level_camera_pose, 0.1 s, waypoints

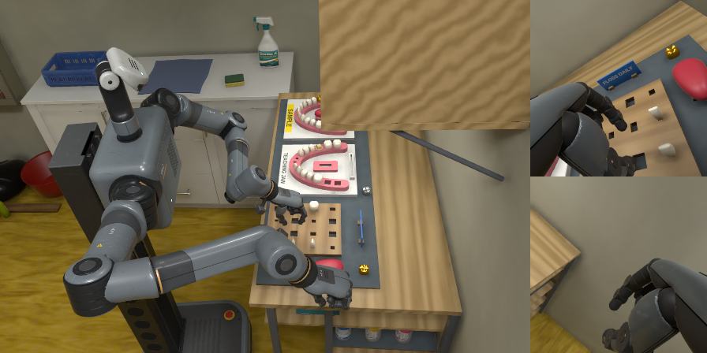R 59 940 580, 0 100 -1, 100 0 1, 13, tips 17 26 123, 25 66 125, 6 44 75, -13 40 67. L -23 1161 1014, 1 100 0, -98 1 -18, 19, tips 16 -22 123, 26 -71 125, 6 -44 74, -13 -40 67. Camera 1270, -7 69 72, 100 9 0
R515735395500600499600500501013t500500500i500500500m500500500r500500500 L494790504501600500402501482019t500500500i500500500m500500500r500500500

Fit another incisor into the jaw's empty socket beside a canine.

R515735395500600499600500501014t500499500m500499500r500500499 L494792498501600500402501480019i500499500
